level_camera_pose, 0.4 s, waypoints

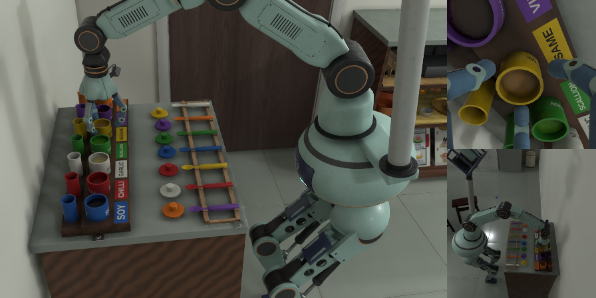R -302 709 1123, -1 100 1, 63 1 -77, 61, tips 0 -38 147, 34 20 147, -34 20 147. Base. Camera 776, 2 57 82, 100 -4 0
R424677531499600501563501423061t500500500i500500500m500500500 B500500500

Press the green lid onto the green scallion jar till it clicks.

R437671532500600501554501416037t500513500i489493500m512494500
